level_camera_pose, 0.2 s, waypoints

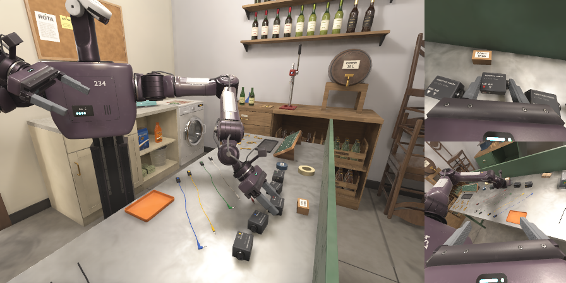R -382 72 565, 83 53 19, -1 35 -94, 110. L 197 378 523, 69 64 -33, -43 0 -90, 59. Camera 400, 0 32 95, 100 -1 0
R405518391583553519499535406110 L549595381569564467457500410059

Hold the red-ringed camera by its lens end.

L549595381569564467457500410050
